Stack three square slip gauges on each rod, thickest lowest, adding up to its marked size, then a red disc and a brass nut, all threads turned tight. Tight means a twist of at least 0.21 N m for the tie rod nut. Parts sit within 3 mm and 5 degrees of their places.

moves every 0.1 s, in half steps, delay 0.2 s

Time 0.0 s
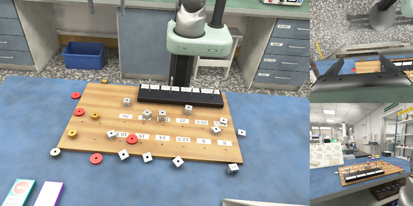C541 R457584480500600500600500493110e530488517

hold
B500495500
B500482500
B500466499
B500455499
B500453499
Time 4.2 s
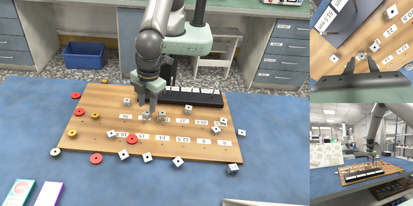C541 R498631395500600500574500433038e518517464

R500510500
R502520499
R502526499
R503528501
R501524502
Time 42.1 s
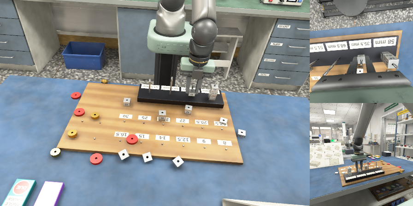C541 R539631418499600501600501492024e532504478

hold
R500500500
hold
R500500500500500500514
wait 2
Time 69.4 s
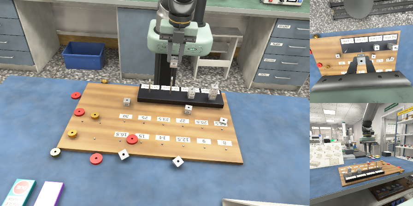C541 R519599419498600502600502492024e530494495

hold
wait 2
R499516498
R499532498
R500538500
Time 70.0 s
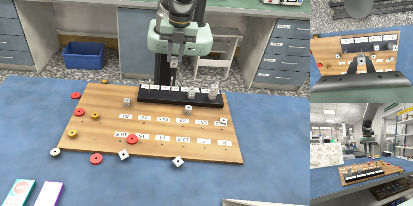C541 R519599419498600502600502493024e530494495

R501532502
R500526500
R500518500
R500514500
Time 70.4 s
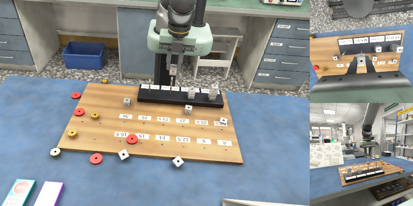C541 R519607419498600502600502492024e530496491

R500514500
R500516500
R500516500
R501524497
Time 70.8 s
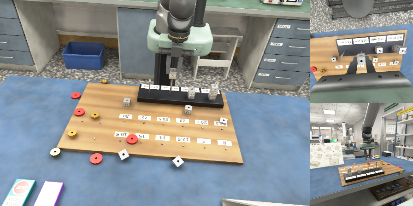C541 R519611419498600502600502493024e530497489

R499534498
R499546498497500499500
R499552498
R499552498497500497500
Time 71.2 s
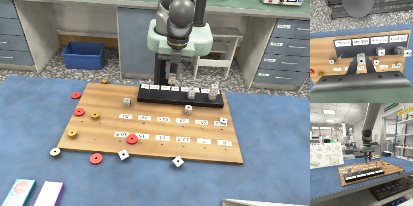C541 R519617420498600503600502493024e531499486

R500548500497500497500
R498538501
R500528500
R500514500
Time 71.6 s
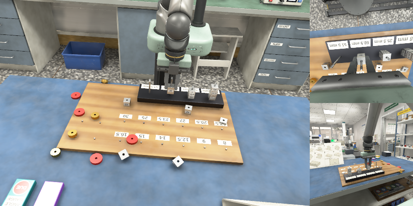C541 R519628420500600500600500492024e530502480

hold
hold
R500500500500500500514
hold
hold
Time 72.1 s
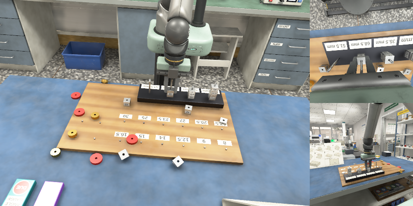C541 R519631419500600500600500492024e530504478

hold
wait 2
R500486500
R500466500
R498438501
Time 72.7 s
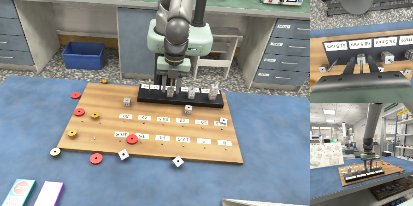C541 R519631419500600500600500493038e530504478

R496416500
R493404499
R488402499
R481402495
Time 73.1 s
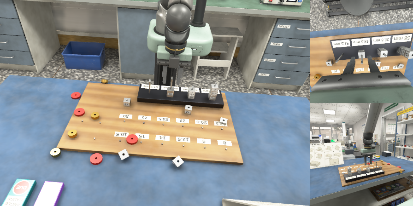C541 R519618419500600500600500493038e529499486

R471404493
R457412491
R442424488
R423450484
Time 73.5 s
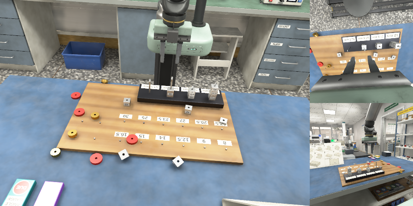C541 R514596419500600500600500493038e527493496

R411478482e485510476
R411514480
R420544482
R433570486
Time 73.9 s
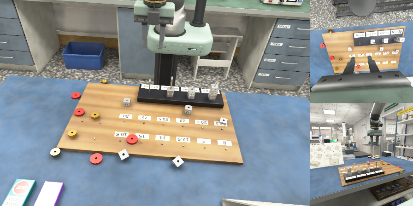C541 R498585415500600500600500492038e523493496

R449584489
R468594492
R478598494
R486600497
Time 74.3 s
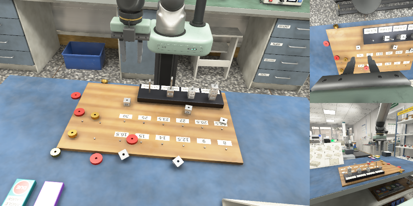C541 R483599412500600500600500493038e518499485

R491596500
R496582500
R498566501
R498546501
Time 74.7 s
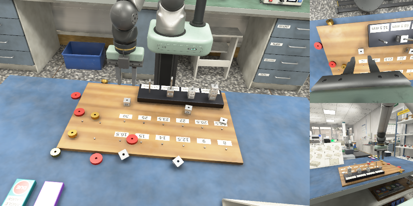C541 R480620411500600500600500493038e514507474

R500526500
R502512499
hold
hold
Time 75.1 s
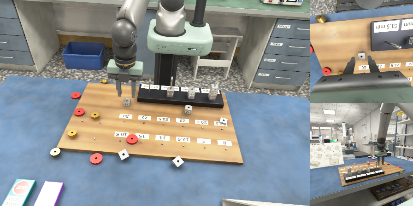C541 R479631411500600500600500493038e513512469

hold
R500508500
R500518500
R500526500
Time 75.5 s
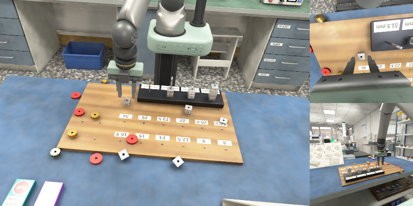C541 R479632411500600500600500493038e512512469

R500528500
R500522500
R500516500
hold
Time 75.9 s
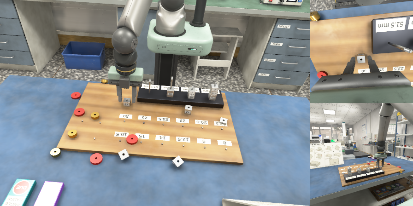C541 R480638411500600500600500493038e512514467

hold
hold
hold
R500500500500500500462
hold
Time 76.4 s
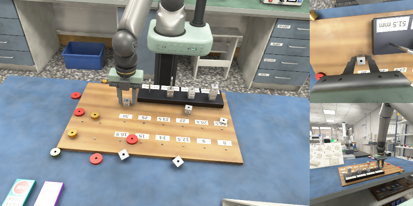C541 R480639411500600500600500493038e511515466

hold
hold
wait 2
R500486500
R500468500
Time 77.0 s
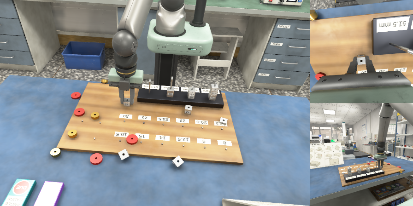C541 R480639411500600500600500493024e511515466

R505442502
R512424503
R528414505503500501500
R543418509
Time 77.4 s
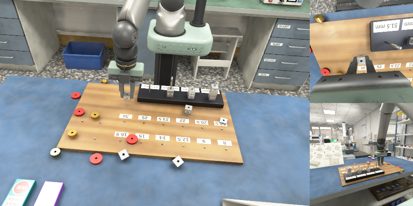C541 R480630411500600500600500492024e513512469

R562430512
R574446515503500501500e545468544
R586462517e547474538
R591474519503500501500
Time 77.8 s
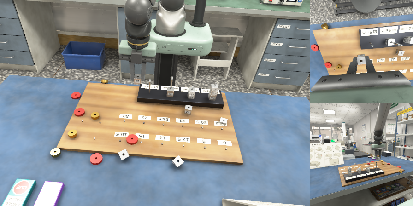C541 R491613414499600501600501492024e519502480

R587482519
R581490515
R565500513
R545508509501500502500
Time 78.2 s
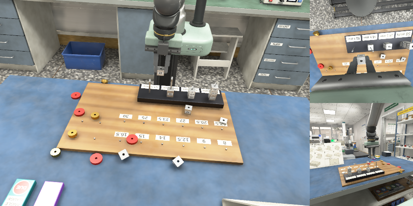C541 R511608418498600502600502492024e528497488

R524514505
R509516500
R502510499
hold
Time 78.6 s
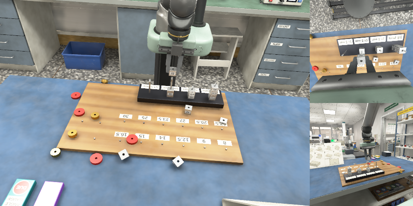C541 R519610419497600503600503492024e532497490

hold
R498508501
R500514500
R502516499
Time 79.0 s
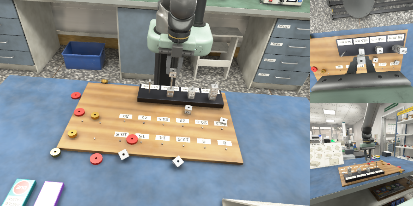C541 R519611419497600503600503492024e532497489

R502516499
R500526500
R500532500499500498500
R500538500497500497500
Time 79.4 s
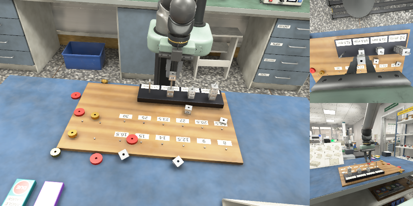C541 R519615419497600503600503492024e533498487

R500540500497500497500
R498534501497500497500
R498524501
R498512501
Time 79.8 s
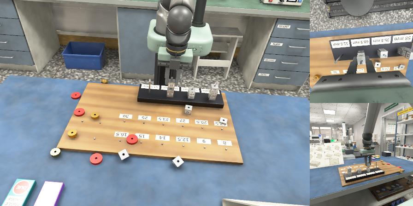C541 R519623419499600501600501492024e532501483

hold
hold
R500500500500500500514
hold
hold
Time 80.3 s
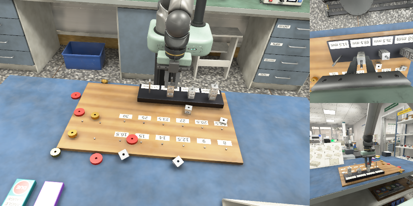C541 R519626420500600500600500492024e532502481

hold
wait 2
R500488500
R500478496499504498500
R499478477498518496500
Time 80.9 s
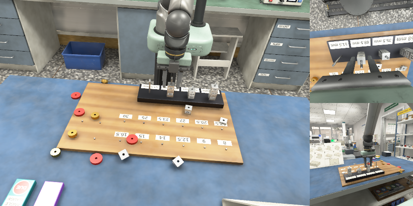C541 R519626420500600500600500492038e531502481

R495484454499536494500
R495492428500560489500
R496498410498580486500
R495504404501590482500
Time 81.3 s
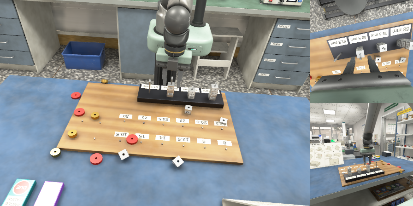C541 R519621414502600499598497478038e531502481

R493506405505596481500
R495506408506598480500
R496506412507598477500
R495506413511598475500
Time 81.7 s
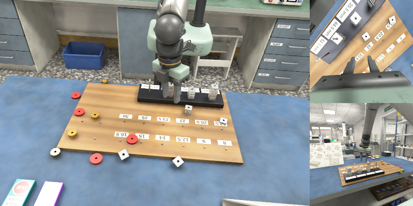C541 R517621394513599496562488422038e531512468

R494508411516596476500
R495510408519596474500
R497512408521594473500
R497518409521586473500
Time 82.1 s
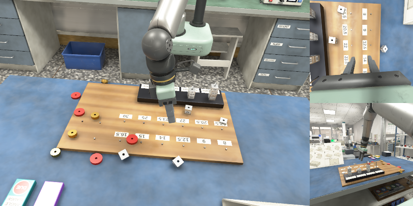C541 R516623374525596491491493401038e529526456

R503524416520574476500
R507532436516558482500
R512536458511540486500
R512530477506520493500
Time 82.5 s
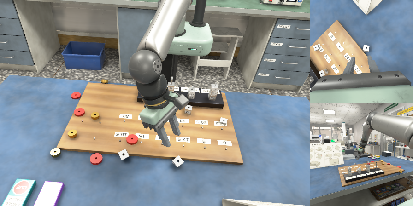C541 R516627355536592487433516427038e523547445

R507524490
R505510498
R502504499
hold
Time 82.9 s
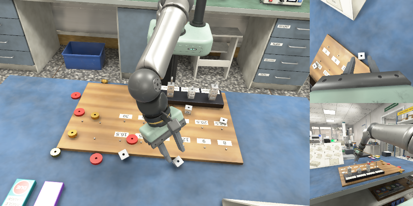C541 R519633349539591485422524442038e520558442

hold
hold
R504508498501502502500
R507518497503502503500
R511526495503502503500
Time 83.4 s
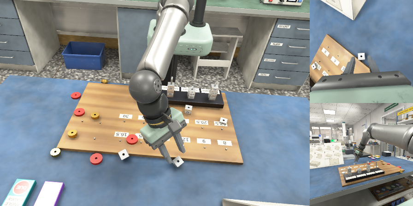C541 R519634349539591485422524442038e520558442

R510528493
R511522495
R507514497
R504506498
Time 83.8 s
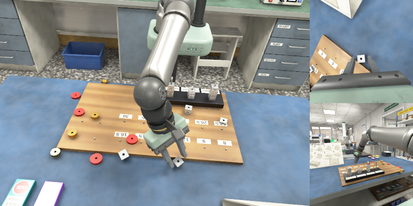C541 R521639348537592486421523444038e521563441

hold
hold
hold
R500500500501500502462
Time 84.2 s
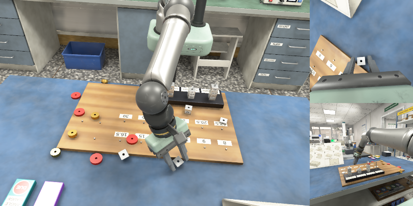C541 R522641347537592486421523444038e521564440

hold
hold
hold
hold
hold
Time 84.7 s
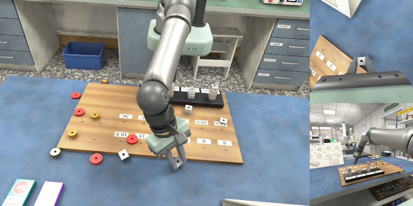C541 R522641347536592486421523444024e522564440

R501488502
R501474506499498498500
R501456528497492497500e520440511
R502448554497484497500
R503442577494476496500
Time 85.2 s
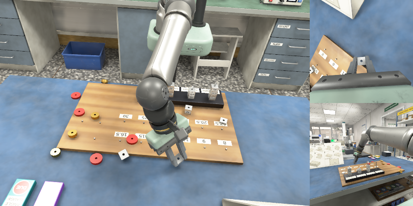C541 R522637348537592486422523442024e522562441

R503444591493470494500
R503446597490468493500
R505448596490466493500
R506452593490464491500
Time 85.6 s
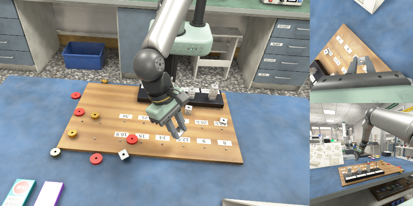C541 R522625366543590488435522428024e527539449

R505452592488464492500
R503452591486466493500
R503450591485466491500
R503450592487468490500
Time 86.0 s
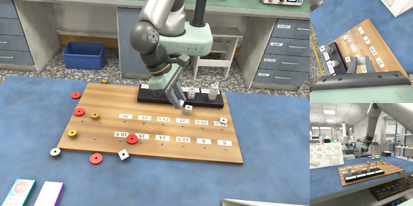C541 R524614386550586492457517411024e526520461

R503450597487468490500
R502454595488472492500
R501460587489476494500
R503474571491482495500
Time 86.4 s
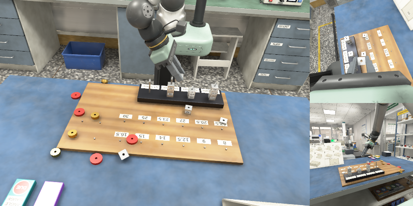C541 R525603407558582495480508402024e522505476

R502490554494488496500
R499506529497492497500e504494509
R500514511e505504491
R500512500
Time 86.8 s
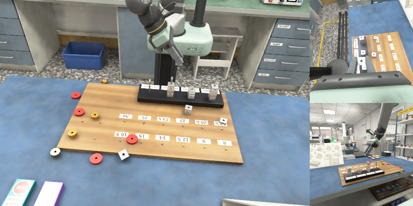C541 R525599421561579497491502400024e521497488

hold
hold
hold
hold
hold
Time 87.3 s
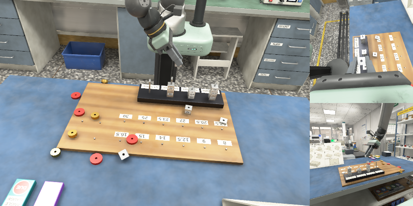C541 R525601422561579497492502400024e521498487

hold
R500498500
R497498499501500497500
R491510495500500496500
R485528491499500494500
R483536490499500492500
R484536489499500492500
